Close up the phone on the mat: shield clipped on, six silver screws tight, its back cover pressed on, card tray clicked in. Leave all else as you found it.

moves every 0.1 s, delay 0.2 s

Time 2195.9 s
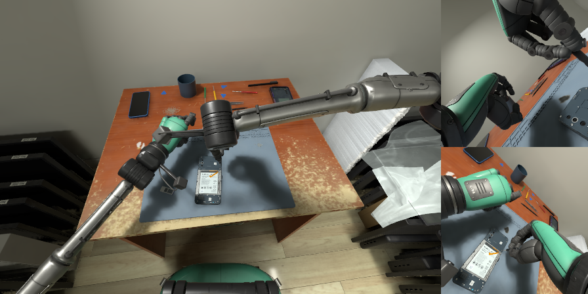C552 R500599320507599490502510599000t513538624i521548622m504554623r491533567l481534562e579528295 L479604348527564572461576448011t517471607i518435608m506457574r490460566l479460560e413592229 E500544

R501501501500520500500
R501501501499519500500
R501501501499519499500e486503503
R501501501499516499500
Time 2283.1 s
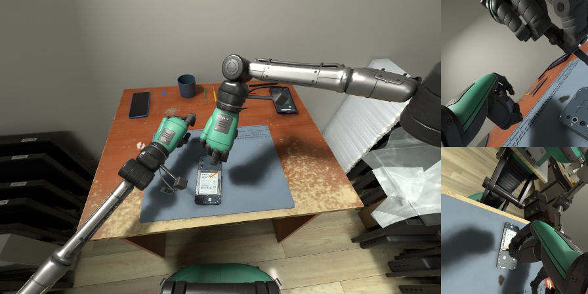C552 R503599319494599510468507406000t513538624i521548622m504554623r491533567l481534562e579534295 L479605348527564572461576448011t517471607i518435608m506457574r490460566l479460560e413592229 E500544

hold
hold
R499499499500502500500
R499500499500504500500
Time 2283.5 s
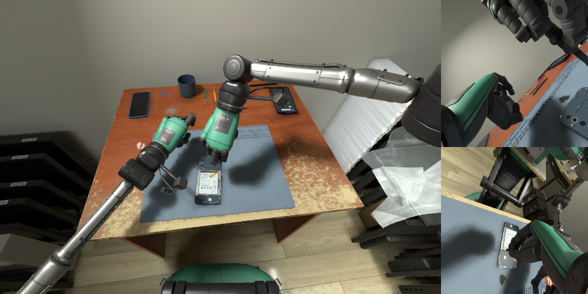C552 R504599319494599510464507407000t513538624i521548622m504554623r491533567l481534562e579534295 L479605348527564572461576448011t517471607i518435608m506457574r490460566l479460560e413592229 E500544

hold
hold
hold
R500499500500502500500
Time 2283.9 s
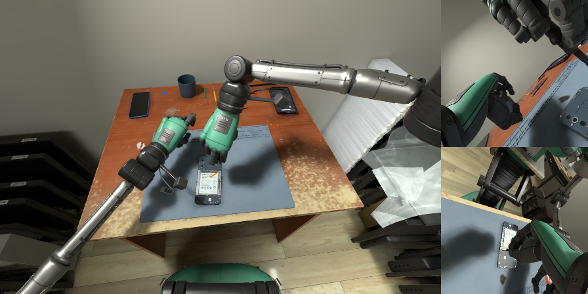C552 R503599318494599510461507408000t513538624i521548622m504554623r491533567l481534562e580534294 L479605348527564572461576448011t517471607i518435608m506457574r490460566l479460560e413592229 E500544

R500499500500503500500
R500499500500503500500
hold
R500500500
hold
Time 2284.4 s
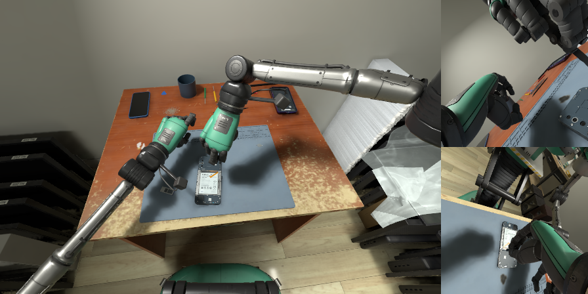C552 R503599318495599510458507409000t513538624i521548622m504554623r491533567l481534562e581534294 L479605348527564572461576448011t517471607i518435608m506457574r490460566l479460560e413592229 E500544

hold
hold
R500500500
R500501500
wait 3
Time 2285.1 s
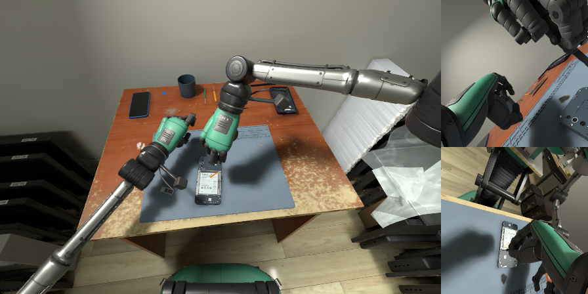C552 R503600318495599510458507410000t513538624i521548622m504554623r491533567l481534562e581534294 L479605348527564572461576448011t517471607i518435608m506457574r490460566l479460560e413592229 E500544

hold
R500501500
hold
R501501500
R501501500500504500500
R500501499500508500500
R499501499500511500500
R499501499500514500500e509497497
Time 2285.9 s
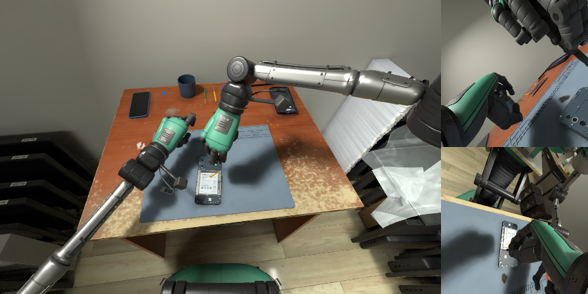C552 R503600318495599511452507413000t513538624i521548622m504554623r491533567l481534562e582534294 L479605348527564572461576448011t517471607i518435608m506457574r490460566l479460560e413592229 E500544

R500501499500516500500
R500501499500516500500
R499500499500515500500
R499500499499515500500
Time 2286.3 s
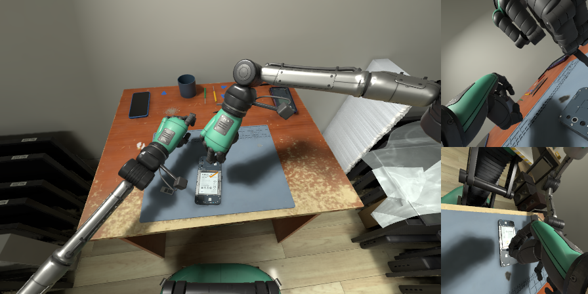C552 R503600318497599512437508423000t513538624i521548622m504554623r491533567l481534562e586533292 L479605348527564572461576448011t517471607i518435608m506457574r490460566l479460560e413592229 E500544

R499501500499513500500
R499501500500511500500
hold
hold
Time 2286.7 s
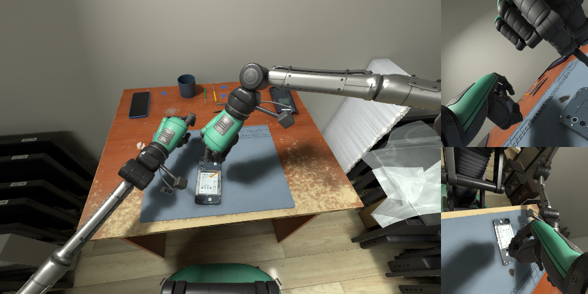C552 R503600318500599511424507435000t513538624i521548622m504554623r491533567l481534562e589533291 L479605348527564572461576448011t517471607i518435608m506457574r490460566l479460560e413592229 E500544

hold
R500501500500505500500
R500501500500509500500e505495498
R500501499500514500500
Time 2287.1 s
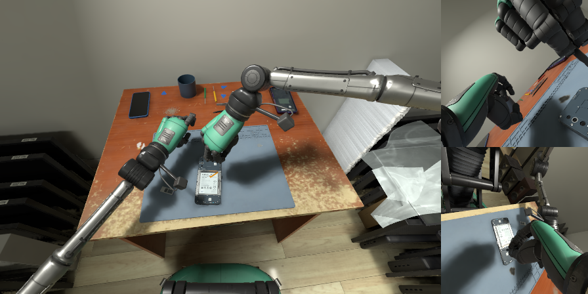C552 R503600318500599512422507438000t513538624i521548622m504554623r491533567l481534562e590533290 L479605348527564572461576448011t517471607i518435608m506457574r490460566l479460560e413592229 E500544

R499501499499516500500
R499501499499518500500
R498501500500518499500
R499501500500518499500
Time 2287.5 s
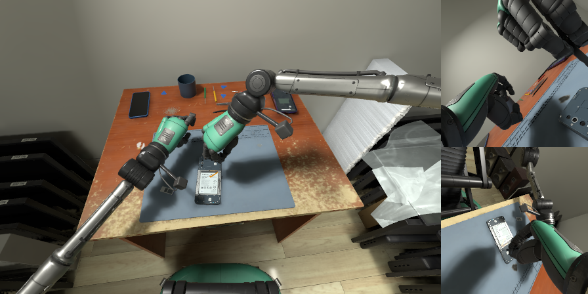C552 R502600318502599511410507456000t513538624i521548622m504554623r491533567l481534562e593531289 L479604348527564572461576448011t517471607i518435608m506457574r490460566l479460560e413592229 E500544

R498501499500518500500
R499501499499518500500e505490497
R499501499500518500500
R499501500500519500500
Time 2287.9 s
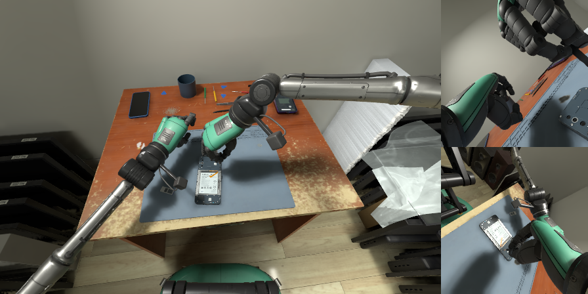C552 R502600317506599510402508479000t513538624i521548622m504554623r491533567l481534562e595528287 L479604348527564572461576448011t517471607i518435608m506457574r490460566l479460560e413592229 E500544

R498501500500519500500
R498501500499518500500
R498501500499517500500
R499501500500515500500
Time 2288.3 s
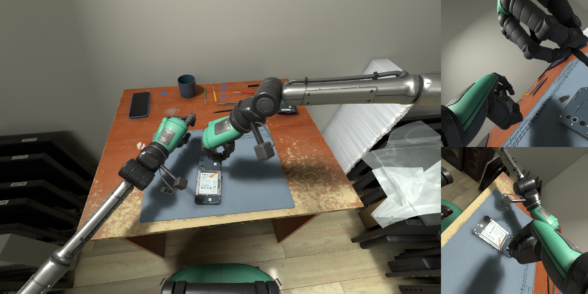C552 R501600318508599508400508505000t513538624i521548622m504554623r491533567l481534562e596524287 L479605348527564572461576448011t517471607i518435608m506457574r490460566l479460560e413592229 E500544

R499501500500512500500e500493500
R500501500500508500500
hold
hold
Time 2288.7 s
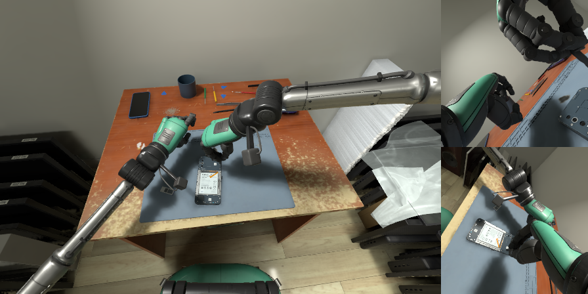C552 R501600318509599506403508522000t513538624i521548622m504554623r491533567l481534562e596522287 L479605348527564572461576448011t517471607i518435608m506457574r490460566l479460560e413592229 E500544

hold
R500501499500504500500
R499501500500509500500
R499501500500514499500
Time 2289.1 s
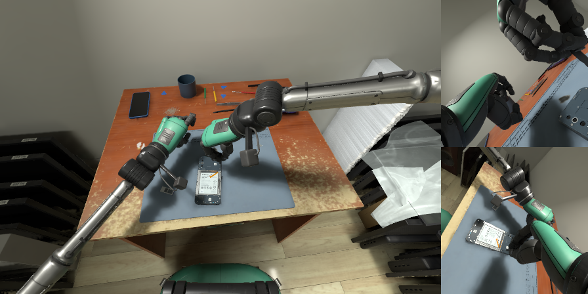C552 R501600317509599506404507526000t513538624i521548622m504554623r491533567l481534562e596522287 L479605348527564572461576448011t517471607i518435608m506457574r490460566l479460560e413592229 E500544

R499501500499517499500
R499501500499519500500
R499501501500520500500
R499501501500520500500e495502503
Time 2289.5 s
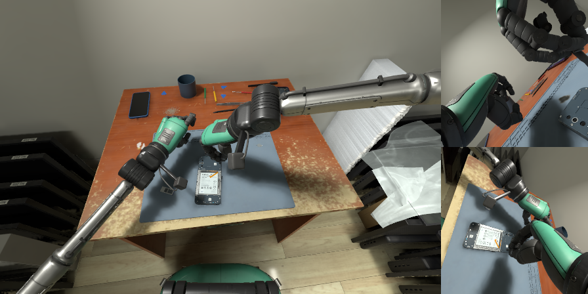C552 R501600318511599503411508544000t513538624i521548622m504554623r491533567l481534562e595522287 L479605348527564572461576448011t517471607i518435608m506457574r490460566l479460560e413592229 E500544

R499501501500520500500
R499501501500520500500
R499501500500520500500
R499501501499520500500
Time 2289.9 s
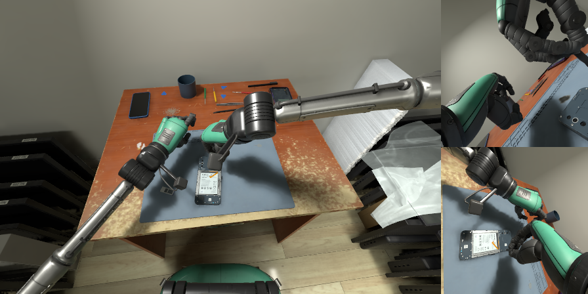C552 R500600318511599500429508569000t513538624i521548622m504554623r491533567l481534562e593523289 L479605348527564572461576448011t517471607i518435608m506457574r490460566l479460560e413592229 E500544

R499501501499519499500
R499501501500516499500e489500506
R499501500500513499500
R500501500500508500500
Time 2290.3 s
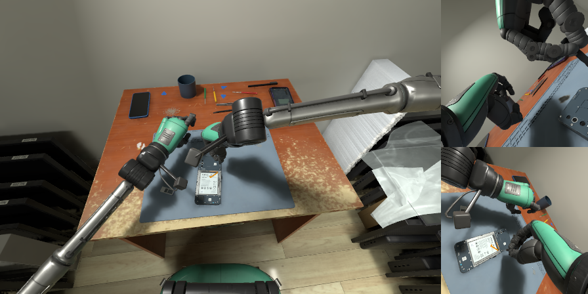C552 R500600318511599497445509583000t513538624i521548622m504554623r491533567l481534562e590525291 L479605348527564572461576448011t517471607i518435608m506457574r490460566l479460560e413592229 E500544

hold
hold
hold
R500501500500504500500
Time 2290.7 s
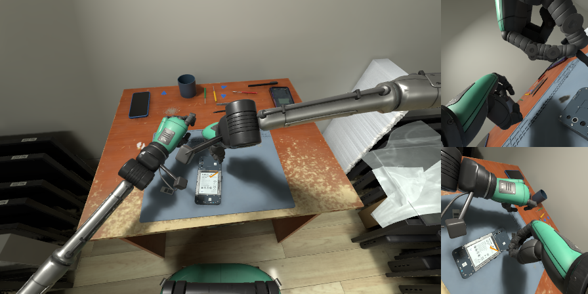C552 R500600318511599496451509587000t513538624i521548622m504554623r491533567l481534562e589525291 L479604348527564572461576448011t517471607i518435608m506457574r490460566l479460560e413592229 E500544

R500501501499509500500
R500501501499515500500
R500501501499518499500
R500501501500519499500
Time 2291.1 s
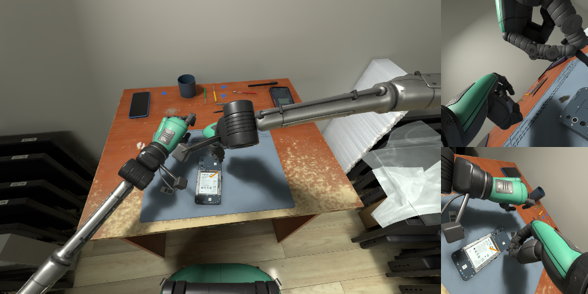C552 R500600319510599494461509592000t513538624i521548622m504554623r491533567l481534562e587525292 L479605348527564572461576448011t517471607i518435608m506457574r490460566l479460560e413592229 E500544

R500501501500519500500
R500501501500520500500e487502505
R500501501499520500500
R500501501499520499500
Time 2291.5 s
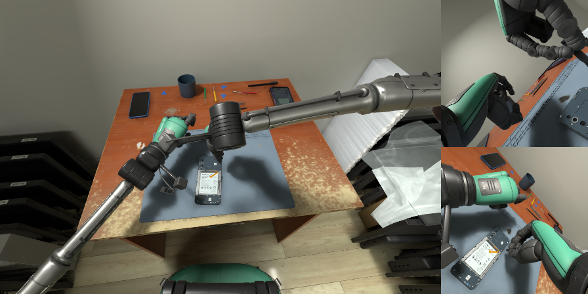C552 R500600319508599492487509599000t513538624i521548622m504554623r491533567l481534562e582527294 L479605348527564572461576448011t517471607i518435608m506457574r490460566l479460560e413592229 E500544

R500502501500520499500
R501501501500520499500
R501501501500519500500
R501501500499516500500e488502503
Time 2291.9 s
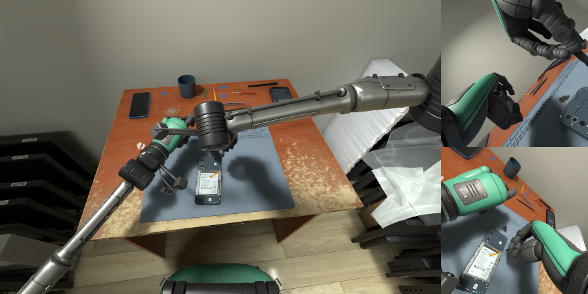C552 R500600320506599490514509599000t513538624i521548622m504554623r491533567l481534562e577529296 L479605348527564572461576448011t517471607i518435608m506457574r490460566l479460560e413592229 E500544

R500501500499513500500
R500501500500508499500
hold
hold
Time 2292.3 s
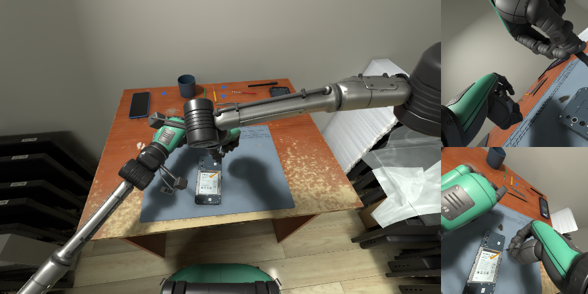C552 R500600320504599488532510594000t513538624i521548622m504554623r491533567l481534562e573530297 L479605348527564572461576448011t517471607i518435608m506457574r490460566l479460560e413592229 E500544

hold
R500501500499504500500
R500501500499509500500
R500501500500513500500
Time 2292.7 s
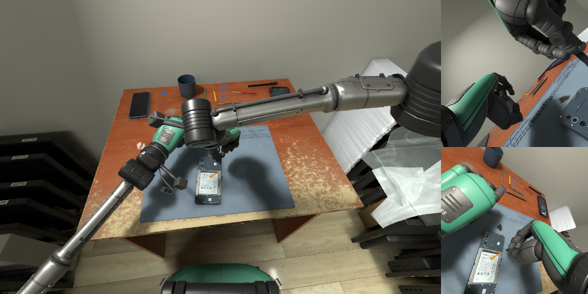C552 R500600320505599488534510594000t513538624i521548622m504554623r491533567l481534562e572530297 L479605348527564572461576448011t517471607i518435608m506457574r490460566l479460560e413592229 E500544

R501501500500516500500
R501501501500518500500
R500501501499519500500
R500502500499518500500
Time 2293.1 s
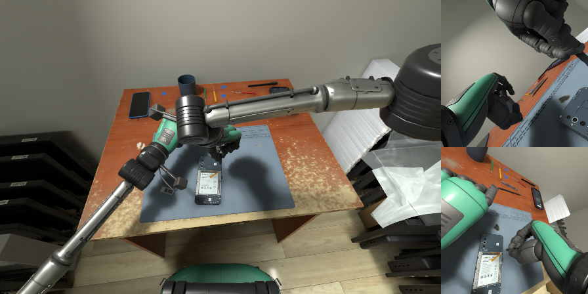C552 R501600321501599487555510583000t513538624i521548622m504554623r491533567l481534562e569532297 L479605348527564572461576448011t517471607i518435608m506457574r490460566l479460560e413592229 E500544

R501502500499518500500e490504501
R501501500500518500500
R501501500500519499500e489498502
R501501500499519499500e489494502
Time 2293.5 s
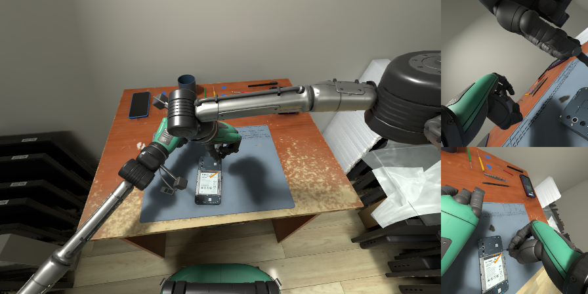C552 R501600321498599487572510569000t513538624i521548622m504554623r491533567l481534562e566534298 L479605348527564572461576448011t517471607i518435608m506457574r490460566l479460560e413592229 E500544

R501501501499518500500
R501501500499515500500e492494501
R501502499500512500500e493491501
R500501500500507500500
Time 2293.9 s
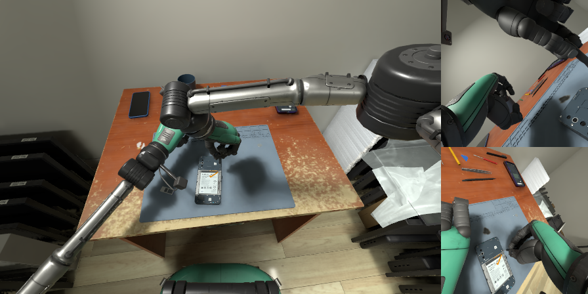C552 R501600321496599487586510550000t513538624i521548622m504554623r491533567l481534562e562532298 L479604348527564572461576448011t517471607i518435608m506457574r490460566l479460560e413592229 E500544

R499501500500503500500
hold
hold
hold
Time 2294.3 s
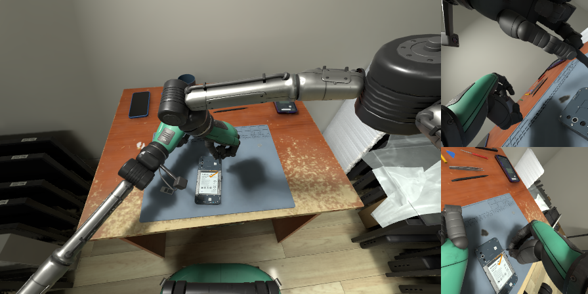C552 R501600321495599488589510544000t513538624i521548622m504554623r491533567l481534562e561530298 L479604348527564572461576448011t517471607i518435608m506457574r490460566l479460560e413592229 E500544

hold
hold
hold
hold
hold
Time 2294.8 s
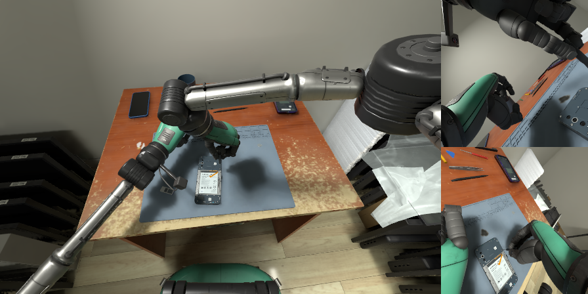C552 R501600321495599488589510544000t513538624i521548622m504554623r491533567l481534562e560530298 L479604348527564572461576448011t517471607i518435608m506457574r490460566l479460560e413592229 E500544

hold
hold
hold
hold
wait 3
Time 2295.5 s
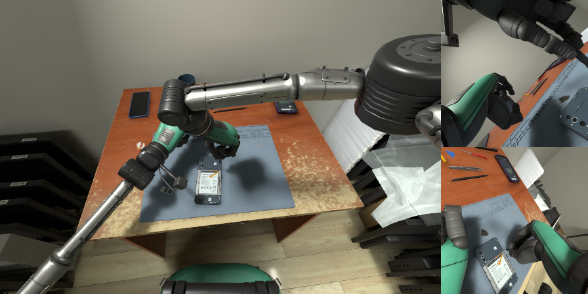C552 R501600321495599488589510544000t513538624i521548622m504554623r491533567l481534562e560530298 L479604348527564572461576448011t517471607i518435608m506457574r490460566l479460560e413592229 E500544

hold
hold
hold
hold
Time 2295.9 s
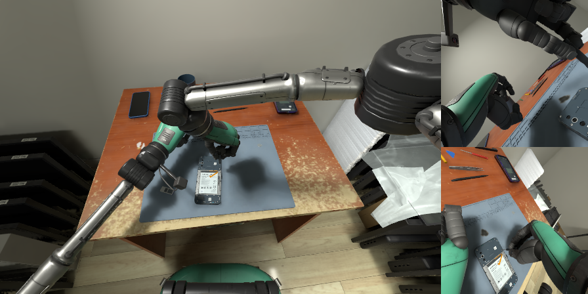C552 R501600321495599488589510544000t513538624i521548622m504554623r491533567l481534562e560530298 L479604348527564572461576448011t517471607i518435608m506457574r490460566l479460560e413592229 E500544

hold
hold
hold
hold
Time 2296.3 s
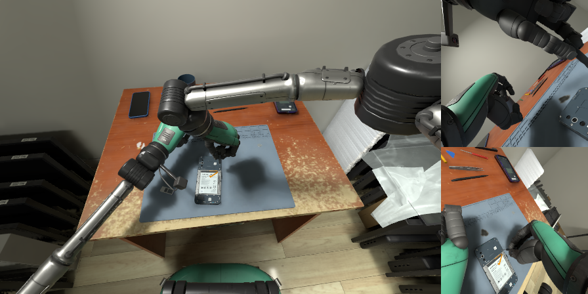C552 R501600321495599488589510544000t513538624i521548622m504554623r491533567l481534562e560530298 L479604348527564572461576448011t517471607i518435608m506457574r490460566l479460560e413592229 E500544

hold
hold
hold
hold
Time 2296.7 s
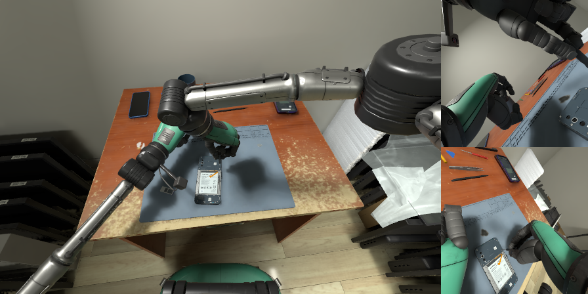C552 R501600321495599488589510544000t513538624i521548622m504554623r491533567l481534562e560530298 L479604348527564572461576448011t517471607i518435608m506457574r490460566l479460560e413592229 E500544

hold
hold
hold
hold
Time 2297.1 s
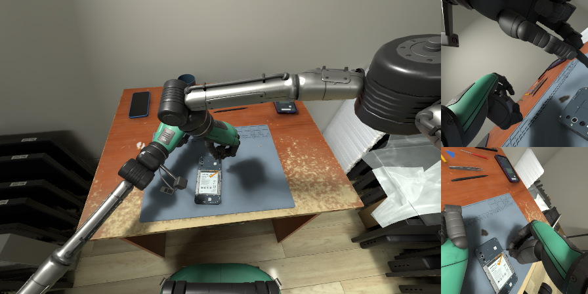C552 R501600321495599488589510544000t513538624i521548622m504554623r491533567l481534562e560530298 L479604348527564572461576448011t517471607i518435608m506457574r490460566l479460560e413592229 E500544

hold
hold
hold
hold
